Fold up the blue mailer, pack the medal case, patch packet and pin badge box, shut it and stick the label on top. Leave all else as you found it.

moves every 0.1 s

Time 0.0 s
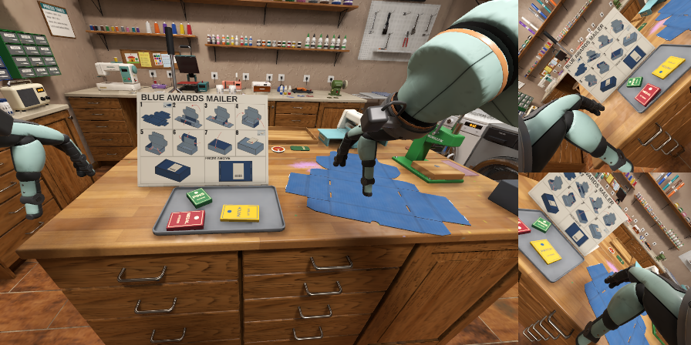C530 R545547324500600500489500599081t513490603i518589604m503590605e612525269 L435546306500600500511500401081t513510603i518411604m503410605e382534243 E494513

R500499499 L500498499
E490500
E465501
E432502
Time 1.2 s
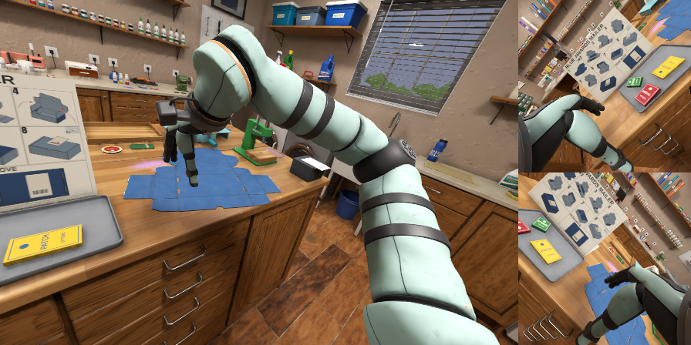C526 R476549330500600500431500572081t513490603i518589604m503590605e563526326 L399547248500600500570500428081t513510603i518411604m503410605e396535166 E455514

hold
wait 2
R501498499 L501497499
R502493498e499496499 L502493498e502494499
R502486497e500489498 L502487498e504485496
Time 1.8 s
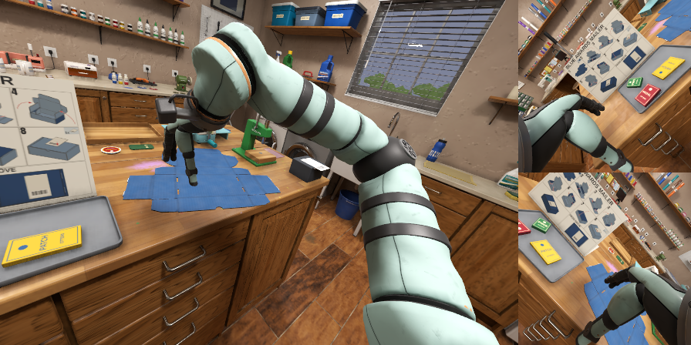C526 R475548330500600500430500572081t513490603i518589604m503590605e563526326 L399547248500600500570500428081t513510603i518411604m503410605e396535166 E455514

R502480497501500501500e501482496 L503480497501500501500e506478495
R503476498e501478495 L503476497e507474496
R503473498e500476495 L502473498e506473498
R500472499e499474494 L501472500e506473499
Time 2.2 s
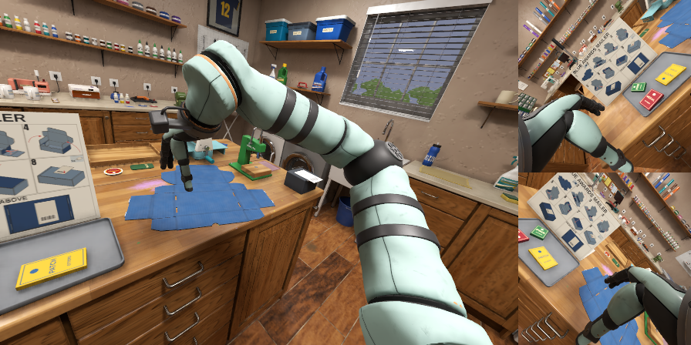C523 R470549334499600500430499571081t513490603i518589604m503590605e557529331 L394548252499600501570501429081t513510603i518411604m503410605e394536168 E455514

R499478500e499476494 L500477500e506476499
R500482500e500481495 L500482500e504480499
R501482500e500483496 L500483500e504482499
R501483500e500483497 L501483499e503483499
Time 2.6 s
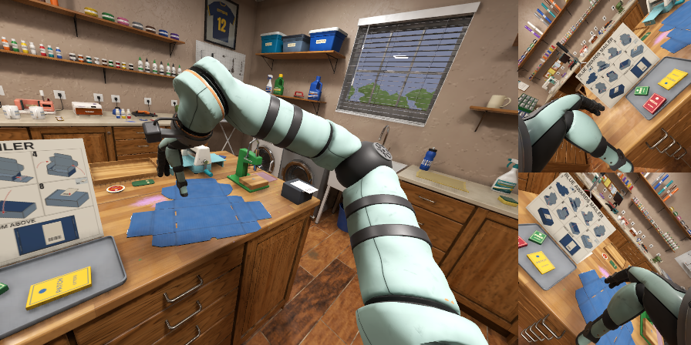C522 R465551339500600500429500571081t513490603i518589604m503590605e553529332 L390550256500600501571501429081t513510603i518411604m503410605e393535171 E455514

R501482499e500480496 L502482499e504481499
R501480499e500478495 L501479499e504479500
R501480499e499479496 L500479499e504479500
R500479500e499478496 L500479500e504478500
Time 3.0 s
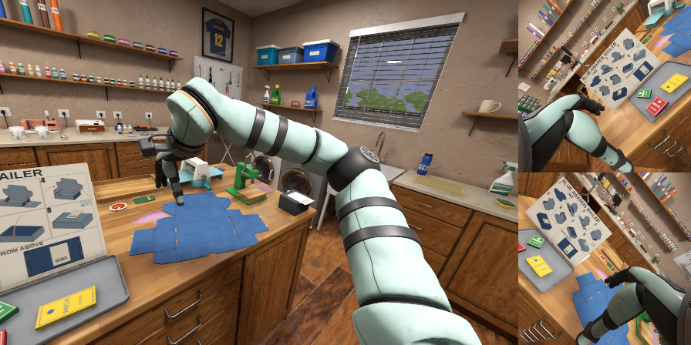C520 R460554343500600500429499571081t513490603i518589604m503590605e548531336 L385553260499600501571501429081t513510603i518411604m503410605e391538175 E455514

R500479501e499477495 L500480500e504477500
R500480500e499478495 L500480500e504478500
R500480500e499479496 L501480500e504479501
R500481500500500500500e499480496 L501480500500500500500e503479501
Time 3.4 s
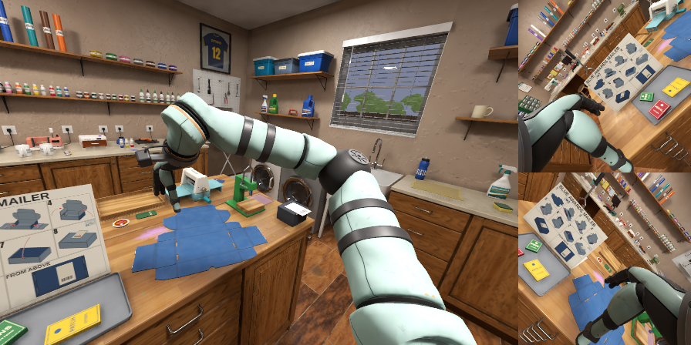C518 R455556348500600500429499570081t513490603i518589604m503590605e544532337 L381555265500600501571501429081t513510603i518411604m503410605e389539178 E455514

R500484500e499480497 L500484500e503480500
R501489500e499485498 L500490500e502485500
R500495500500500500500e499493499 L500495500500500500500
hold
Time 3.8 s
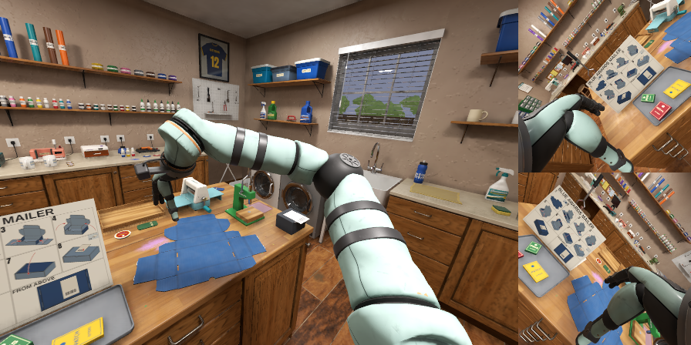C517 R452560351500600500429500570081t513490603i518589604m503590605e542532339 L378559267500600500571500430081t513510603i518411604m503410605e387538180 E455514

hold
R501497499500500500500
hold
hold
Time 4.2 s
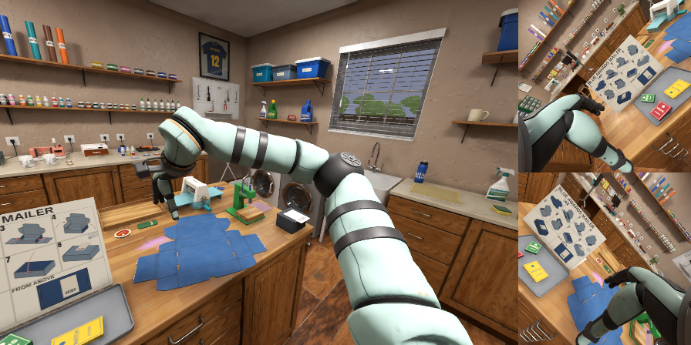C517 R452560350500600500429500570081t513490603i518589604m503590605e542532338 L378558267500600500571500430081t513510603i518411604m503410605e388538179 E455514

L502500499500501500500
L504507502499505500500
L508517506497511499500e495514506
L511528509497516499500e492525508
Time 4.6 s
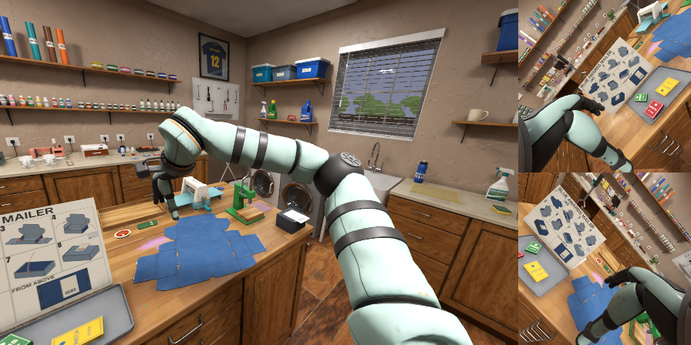C517 R452560350500600500429500570081t513490603i518589604m503590605e542532339 L380564269501600497562497422081t513510603i518411604m503410605e386541181 E455514

L514537510497521499500e490535508
L517543508498525498500e492542507
L519546505501527498500e494549503
L519546502504527498500e497556498
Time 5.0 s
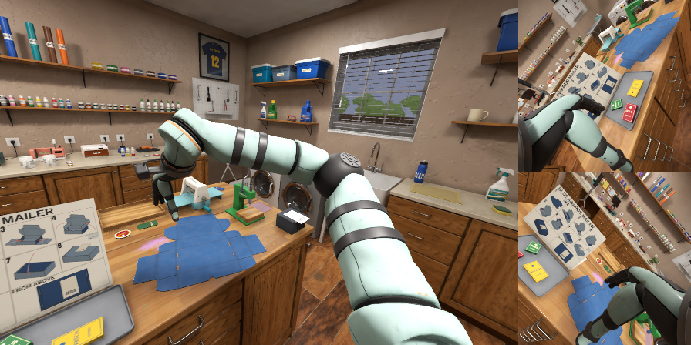C517 R452560350500600500429500570081t513490603i518589604m503590605e542532339 L387585272501600496528496404081t513510603i518411604m503410605e383560182 E455514

L517543499506525498500e501558493
L515540495508522498500e506556489
L511535492509518499500e511554485
L507529490509513500500e513547484
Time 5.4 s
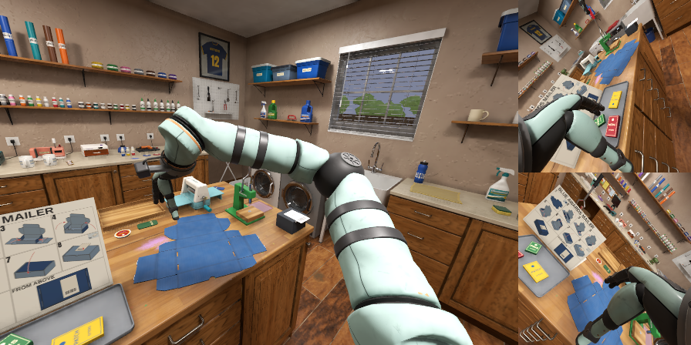C517 R452560350500600500429500570081t513490603i518589604m503590605e542532338 L393602271503600508497508400081t513510603i518411604m503410605e386584177 E455514

L505523489509509501500e514538484
L502517490507506502500e513530486
L501510493504504502500
L501505497502502501500
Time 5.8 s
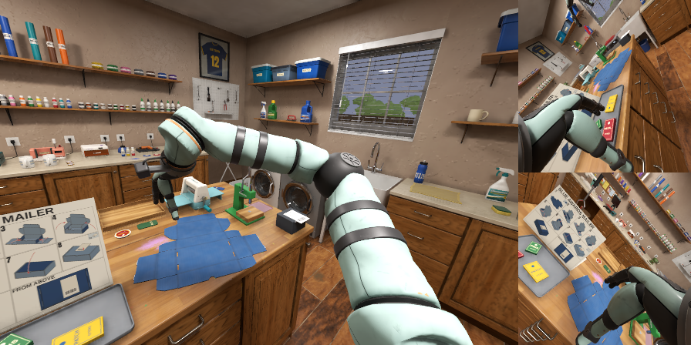C517 R452560350500600500429500570081t513490603i518589604m503590605e542532339 L393609268502599517488517402081t513510603i518411604m503410605e391597171 E455514

L501500499
hold
hold
hold
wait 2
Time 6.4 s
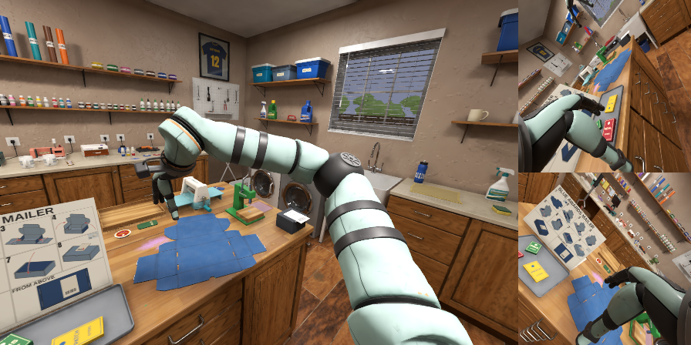C517 R452560350500600500429500570081t513490603i518589604m503590605e542532339 L393609268502598517488517402081t513510603i518411604m503410605e391598170 E455514

L502497499
hold
hold
hold
R500499498499500501500
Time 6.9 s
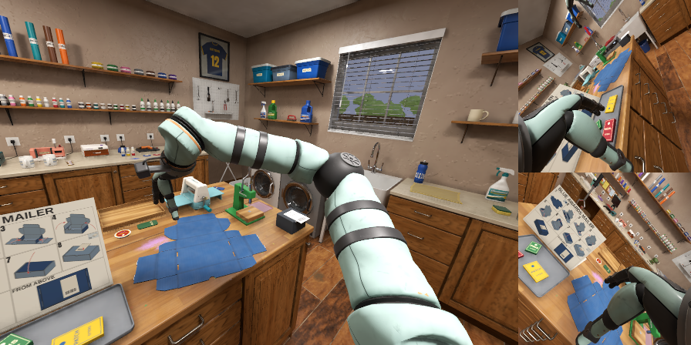C517 R452560350500600500429500570081t513490603i518589604m503590605e542532339 L394609267502598517488517402081t513510603i518411604m503410605e391597170 E455514

R497502494496500502500
R492505488492499505500
R486507481487499508500e496507503
R482509474481500511500e495510504
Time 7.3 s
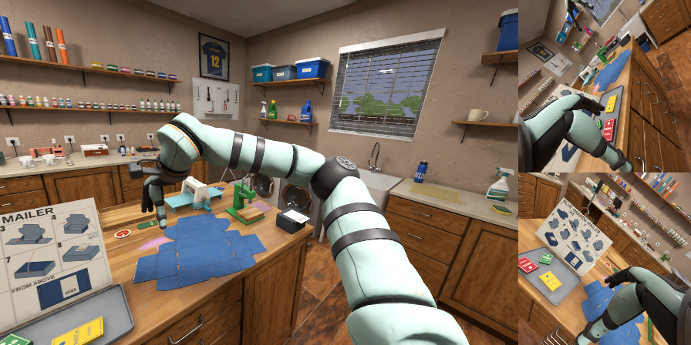C517 R447563343491598484428505569081t513490603i518589604m503590605e541534340 L394609267502598517488517402081t513510603i518411604m503410605e391597170 E455514

R478508467475501514500e495513505
R476505460468502516500e495517506
R475500456460504517500e495521507
R476492454453507517500e494527508
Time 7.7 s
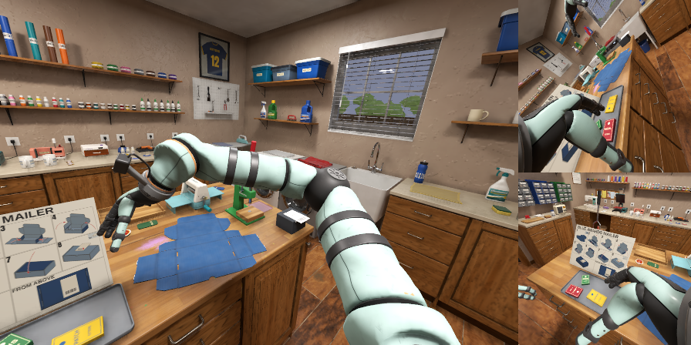C517 R435564324469572439428524565081t513490603i518589604m503590605e539541342 L394608267502598517488517402081t513510603i518411604m503410605e391597170 E455514

R477481457445510516500e497530508
R480472466437513515500e498532507
R483464480430515513500e499535506
R488460498423516509500e500538505
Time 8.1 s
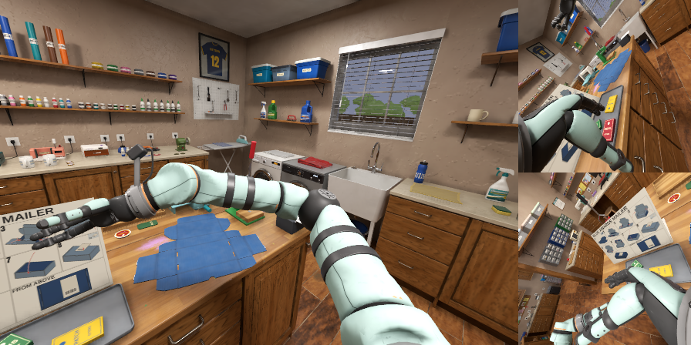C517 R425548311445486417431564535081t513490603i518589604m503590605e538553345 L394609267502598517488517402081t513510603i518411604m503410605e391597170 E455514

R493460516419515506500e501537503
R499468529416514503500
R505480538415511501500
R509496544415509499500
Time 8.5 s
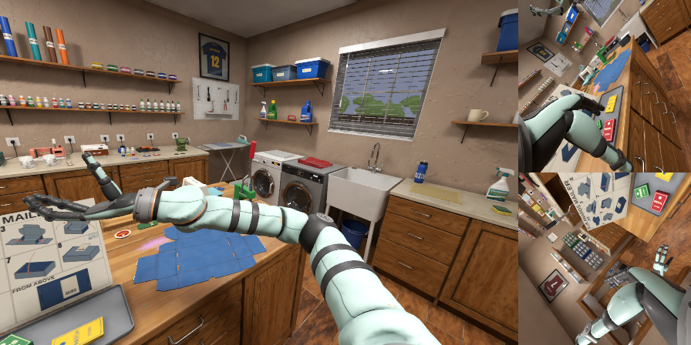C517 R425535328435424498431560460081t513490603i518589604m503590605e540569346 L394609267502598517488517402081t513510603i518411604m503410605e391598170 E455514

R511516546415508496500
R514535543417508494500e508537495
R517551534420509493500
R520563522424509491500
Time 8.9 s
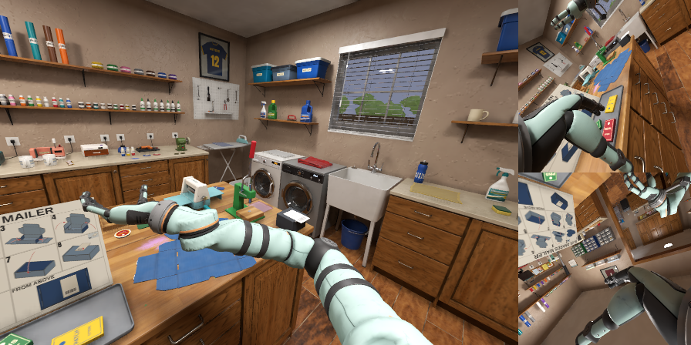C517 R431555347435483574426492433081t513490603i518589604m503590605e544584344 L394608267502598517488517402081t513510603i518411604m503410605e391597170 E455514

R524567509429509489500e511531490
R528566497435510487500e511529489
R531563486441510486500e511526489
R532556478448510485500e511523490
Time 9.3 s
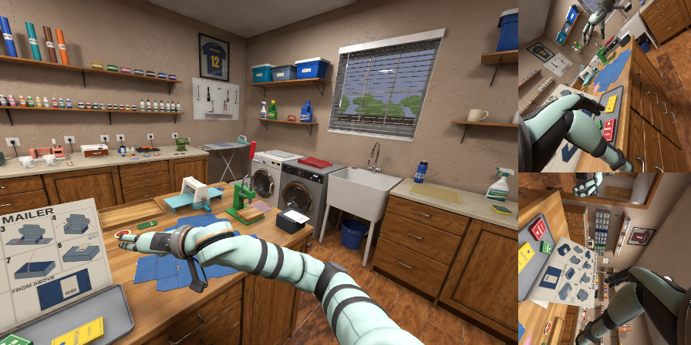C517 R443586345450564559413460470081t513490603i518589604m503590605e549597339 L394609267502598517488517402081t513510603i518411604m503410605e391598170 E455514

R533548474455509485500e511520490
R532538473462507486500e511517490
R531530474468506486500e509514491
R528523476475505487500e507511493
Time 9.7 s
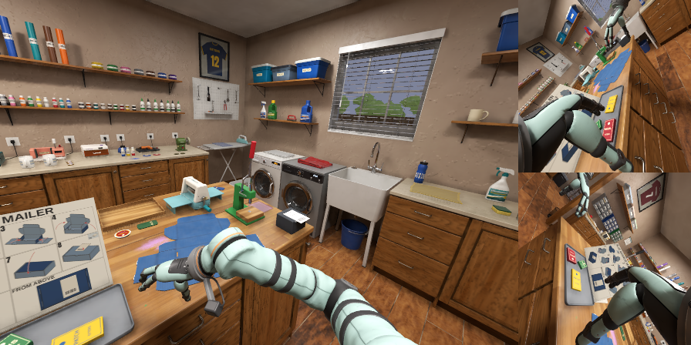C517 R458604332471594519404471500081t513490603i518589604m503590605e555605334 L394608267502598517488517402081t513510603i518411604m503410605e391597170 E455514

R523517480481504489500e506508494
R518511485485503492500e504506495
R512506490490502494500e503503497
R507503494495501496500e501501499
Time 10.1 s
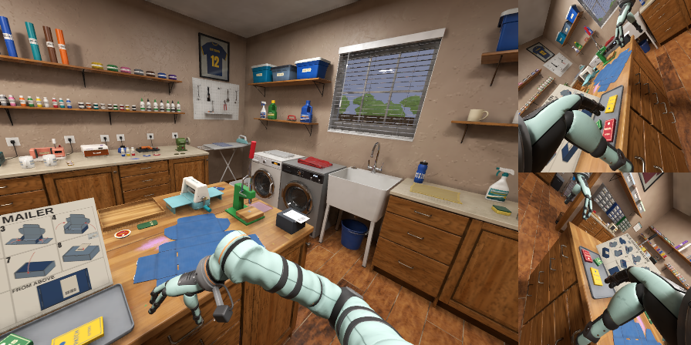C517 R465609326482598502402482508081t513490603i518589604m503590605e557608332 L393609268502598517488517402081t513510603i518411604m503410605e391598170 E455514

hold
hold
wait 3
R501498499
R502497499
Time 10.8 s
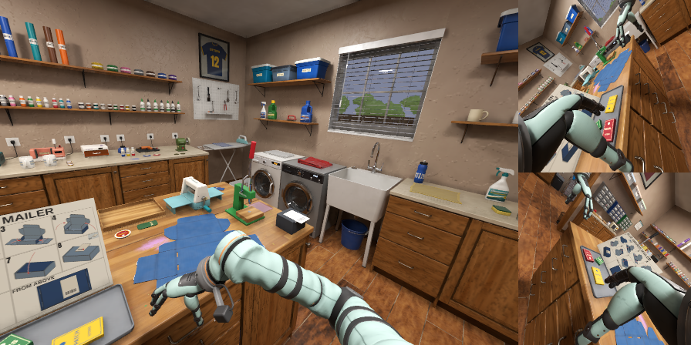C517 R465609326483599501402483508081t513490603i518589604m503590605e557608332 L393609268502598517488517402081t513510603i518411604m503410605e391598170 E455514

hold
hold
hold
B502498499
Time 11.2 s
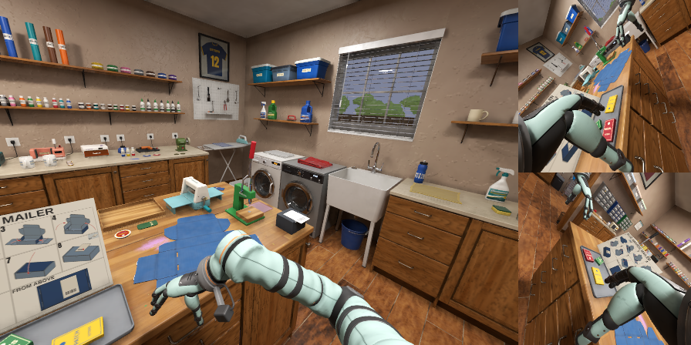C517 R465609326483599501402483508081t513490603i518589604m503590605e558607332 L393609268502598517488517402081t513510603i518411604m503410605e391598170 E455514

B507492498
B513485497
B518479495
B524472492
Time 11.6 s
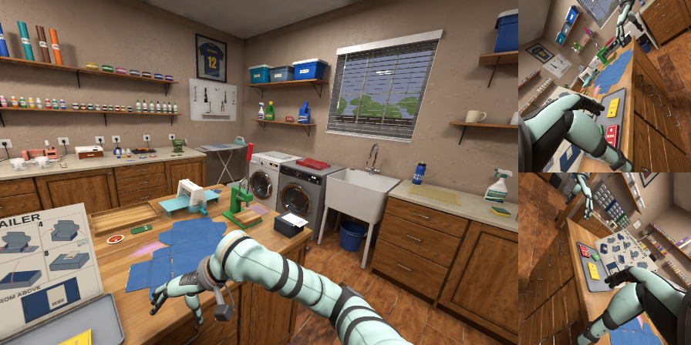C517 R465609327483599502402483508081t513490603i518589604m503590605e557608332 L393609268502598518488518402081t513510603i518411604m503410605e391598170 E455514

B529466491
B533461490
R501499500 B537457489
B540454488
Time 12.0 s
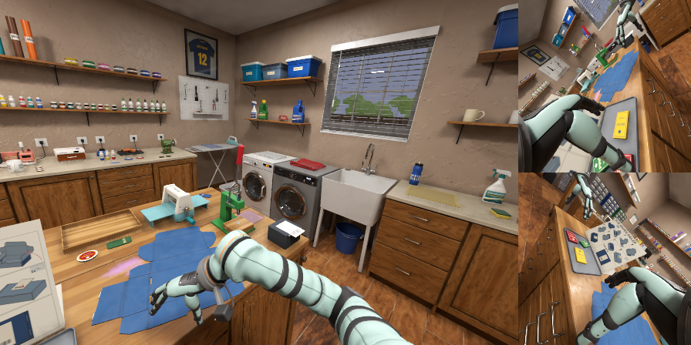C517 R465609326483599501402483508081t513490603i518589604m503590605e557608330 L393609268502598517488518402081t513510603i518411604m503410605e391598167 E455514

B542451487
B543449487
B544448487
B544449487
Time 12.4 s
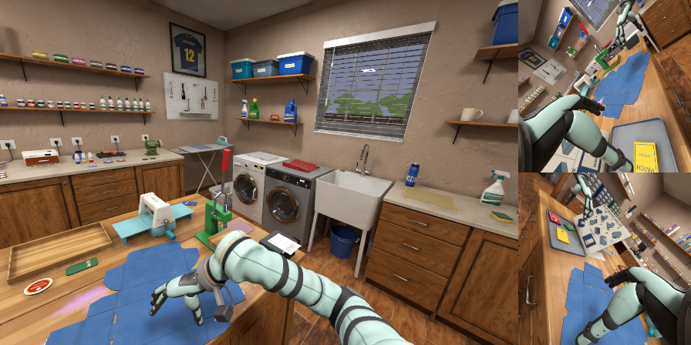C517 R465609326483599501402483508081t513490603i518589604m503590605e557608329 L393609268502598517488517402081t513510603i518411604m503410605e391598166 E455514

B543450487
B541452487
B538456488
B534461490
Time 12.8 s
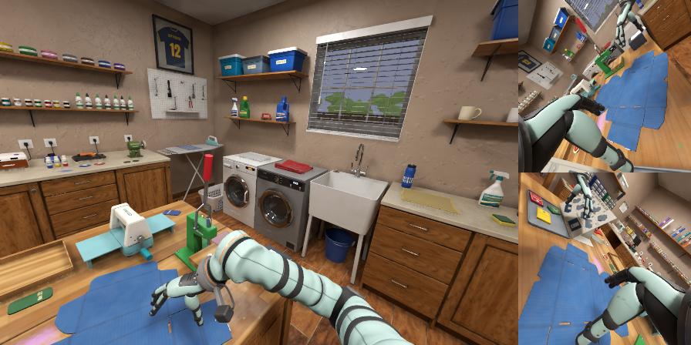C517 R465609325483599501402483508081t513490603i518589604m503590605e557607328 L394609267502599517488517402081t513510603i518411604m503410605e391597166 E455514

B530465491
B525470492
B520477494
B515483496
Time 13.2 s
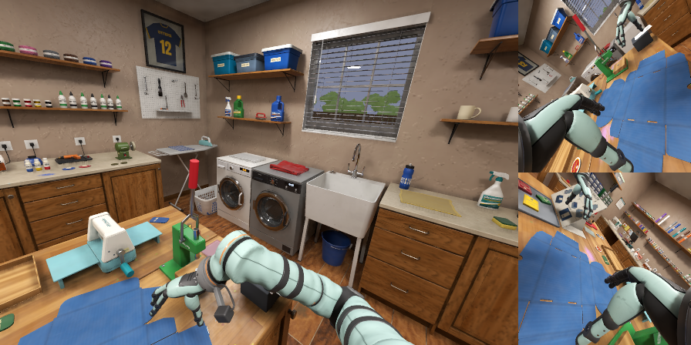C517 R465609325483598501402483508081t513490603i518589604m503590605e557607329 L394609267502599517488517402081t513510603i518411604m503410605e391597167 E455514

B509490498
hold
hold
hold
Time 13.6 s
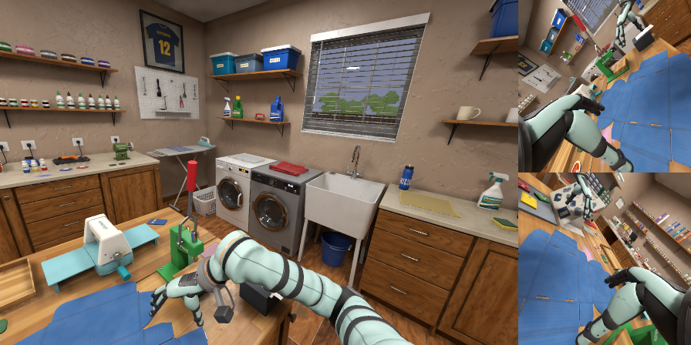C517 R465608325483598501402483508081t513490603i518589604m503590605e558607332 L394609267502598517488518402081t513510603i518411604m503410605e391598170 E455514

hold
hold
hold
hold
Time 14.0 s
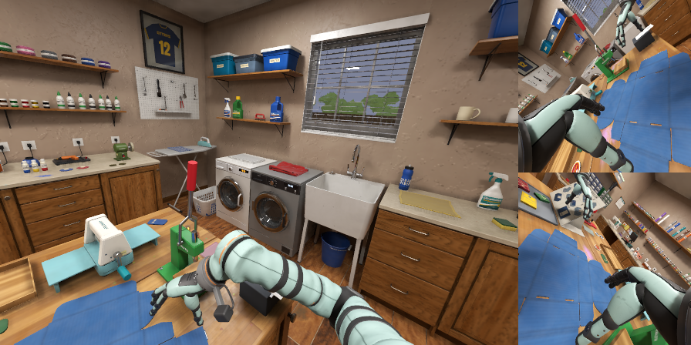C517 R465609326483599501402483508081t513490603i518589604m503590605e557607332 L393609268502598517488517402081t513510603i518411604m503410605e391598170 E455514

hold
hold
hold
E504504
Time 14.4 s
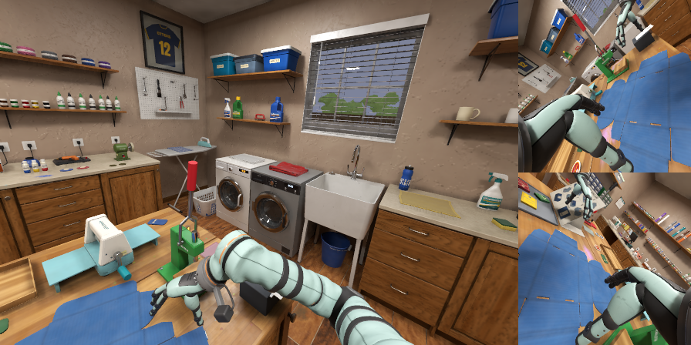C517 R465609326483599501402483508081t513490603i518589604m503590605e558607332 L393609268502598517488517402081t513510603i518411604m503410605e391598171 E455514

E522519
E553543
E587568
E612588
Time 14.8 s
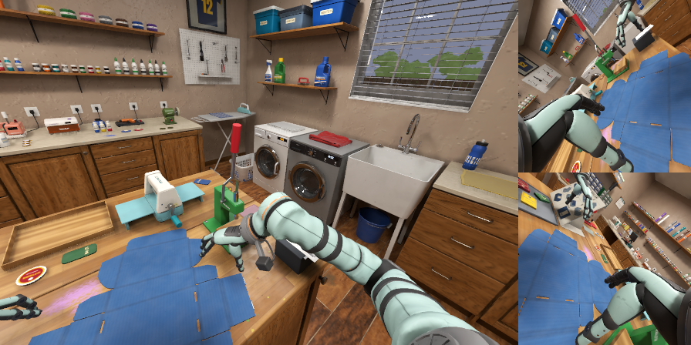C529 R491603332484599505407483533081t513490603i518589604m503590605e582602315 L407603293506598516464517408081t513510603i518411604m503410605e381592200 E469526

E621595
E613590
E590571
E555543
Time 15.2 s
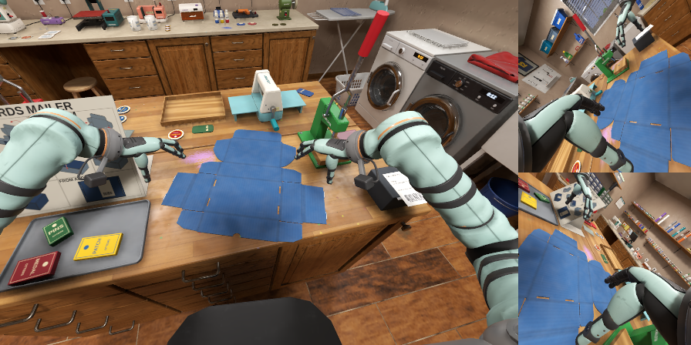C551 R540594328488599512432483571081t513490603i518589604m503590605e614593272 L448594331513598512427517434081t513510603i518411604m503410605e382583260 E496547

hold
hold
hold
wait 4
Li499500500m500506500
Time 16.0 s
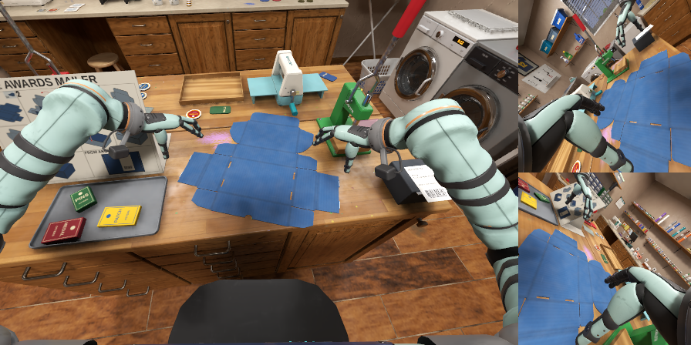C554 R546593326489599513436483575081t513490603i518589604m503590605e616592266 L454593335513598511423517439081t513510603i518411604m503410605e384582267 E499549

Li498500500m500528495
Li496500500m501547477
Li496500500m501544463
Lm503525466
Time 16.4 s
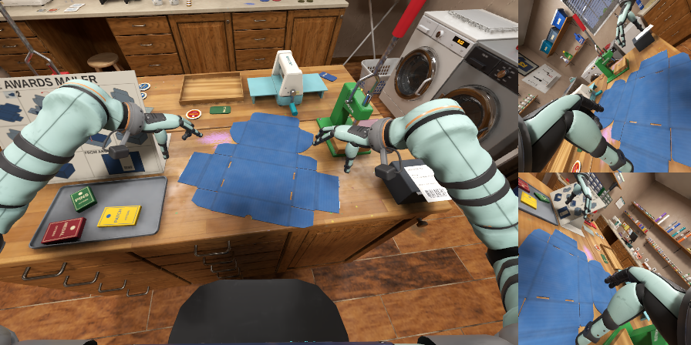C554 R546593326489599513436483575081t513490603i518589604m503590605e616592266 L454593335513598511423517439065t513510603i514411604m503455585e384582267 E499549

Lm502508480
Lm500502493
Lm500501495
hold
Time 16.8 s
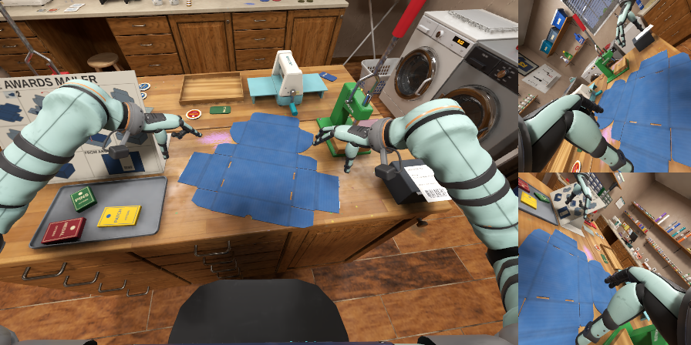C554 R546593326489599513436483575081t513490603i518589604m503590605e616592266 L454593335513598511423517439060t513511603i513412604m505463565e384582267 E499549

Ri499500500m500494500
Ri498500500m500472495
Ri496500500m501453477
Ri496500500m502456463
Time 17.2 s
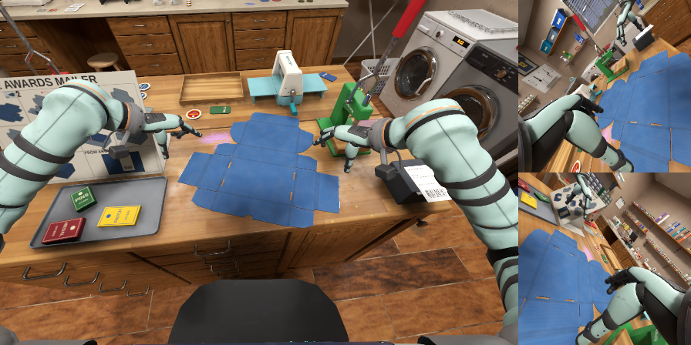C554 R546593326489599513436483575073t513490603i516589604m503562600e616592266 L454593335513598511423517439060t513511603i513412604m505463563e384582267 E499549

Rm502474466
hold
Rm500498493
Rm500499495
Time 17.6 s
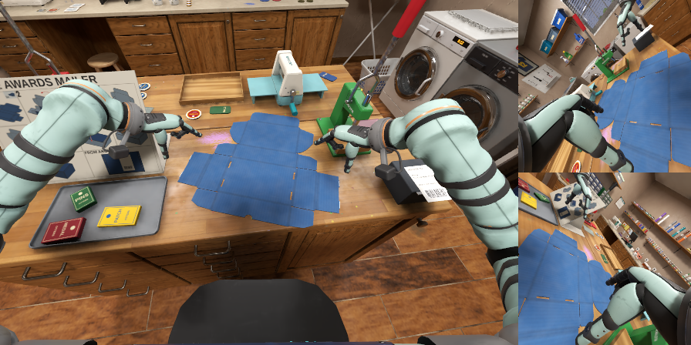C554 R546593326489599513436483575060t513489603i513588604m505537566e616592266 L454593335513598511423517439060t513511603i513412604m505463563e384582267 E499549

R499502497500499500500t500502501i500497501m500500496 L500500498500501500500t500497501i500503501
R495517488500492500500t500508501i500492499 L501510495500507500500t500492501i500508499
R491534479501486501500t500511498i500488494 L502521491500513499500t500490498i500512494
R489541475501483501500t500512494i500488489e490532468 L503525489500516499500t500488492i500512489
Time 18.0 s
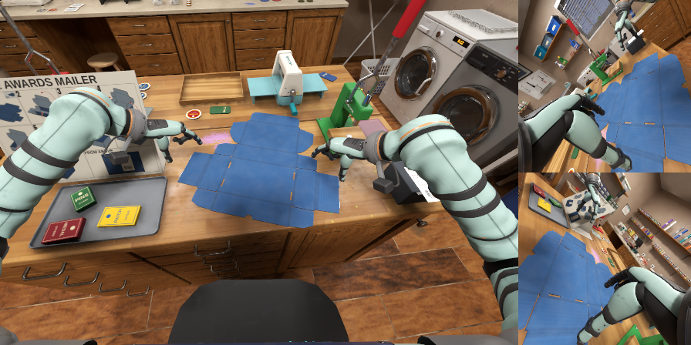C554 R544602321487598512428482567050t513495604i513579604m505537562e615598260 L455599333515598510417518447049t513503604i513422604m505463563e385585265 E499549

R489542474501482501500i500490487e488529468 L503525488500517499500t500488487i500510487
R489541475501483501500i500497494e489524470 L502526489500516499500t500490489i500503494
R489542476501483501500t497498492i500497496e489520472 L502526490501516499500t500496494i500503496
R491544480500486501500e487518474 L503526490500516499500t500499499i500501499
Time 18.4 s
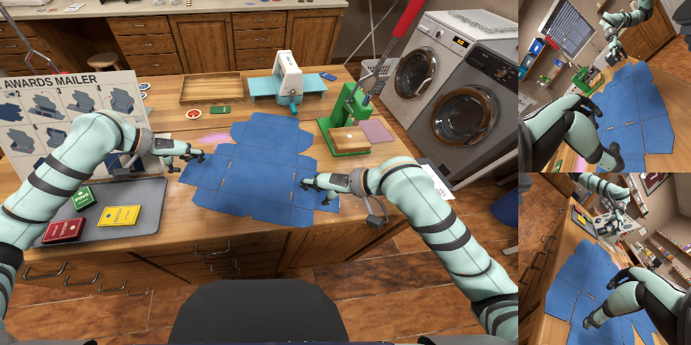C554 R539621311482598510413480545032t514508605i513570593m505537562e610609246 L456611328519598506407520470032t513491592i513430593m505463563e388592263 E499549

R494542486500490501500t499499487e487515477 L503525489500516500500t500495501i500507498m500500498
R497526492500495500500t499501493 L502525489500517500500t500499499i500499500m500500499
R499507496t500503495 L503526490500516499500i500499500m500500501
Rt500502501i500498500 L503532492500513500500m500500501
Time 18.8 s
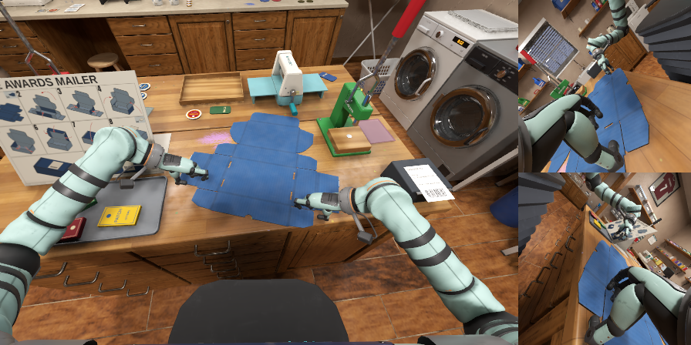C554 R537633307481598508409479537031t513508592i513568591m505537562e607614239 L457623324521598501402521494029t513489592i513432592m505464562e391597262 E499549

R500499500t499500500i500501500 L502535493500510500500
R500503500t500501499 L501526495500506500500
R500507499t500501498 L500514498
R501505499 L500506499
